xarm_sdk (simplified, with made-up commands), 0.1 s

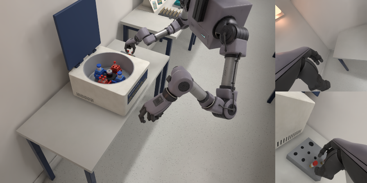R 328 -488 107, 0 0 -100, 71 -71 0, 18, tips 15 23 124, 22 69 126, 5 43 74, -11 40 66, -27 38 59. L 504 400 401, 0 1 -100, -100 0 0, 62, tips 15 -8 125, 24 -85 125, 5 -85 126, -11 -40 66, -27 -38 59. Base. Camera 785 957 1183, -25 -66 -71, -95 31 4
right.set_servo_cartesian([327.9, -488.3, 106.8, -179.8, 0.0, 45.0])
right.set_gripper_position(159)
right.move_thumb(15.0, 23.4, 124.1)
right.move_index(22.5, 69.5, 125.6)
right.move_middle(5.0, 43.3, 73.7)
right.move_ring(-11.3, 39.9, 65.9)
right.move_little(-27.1, 38.0, 58.9)
left.set_servo_cartesian([504.1, 400.0, 400.6, -179.9, 0.4, -89.9])
left.set_gripper_position(545)
left.move_thumb(15.3, -8.4, 124.7)
left.move_index(23.9, -84.9, 125.5)
left.move_middle(5.0, -85.0, 125.6)
left.move_ring(-11.3, -39.8, 66.2)
left.move_little(-27.0, -37.6, 59.3)
base.move(0.0, 0.0, 0.0)

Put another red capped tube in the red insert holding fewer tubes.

right.set_servo_cartesian([328.9, -488.3, 101.8, -179.8, 0.0, 45.1])
right.set_gripper_position(134)
right.move_thumb(15.0, 26.4, 124.1)
right.move_index(22.5, 65.5, 125.6)
right.move_middle(5.0, 43.9, 73.1)
right.move_ring(-11.5, 39.6, 65.6)
right.move_little(-26.7, 38.3, 58.2)
left.set_servo_cartesian([504.4, 399.9, 400.7, -179.9, 0.4, -89.9])
left.move_thumb(15.4, -8.3, 124.7)
left.move_index(24.2, -85.2, 125.5)
left.move_middle(5.0, -85.1, 125.7)
left.move_ring(-11.5, -39.8, 65.5)
left.move_little(-27.3, -37.7, 59.0)
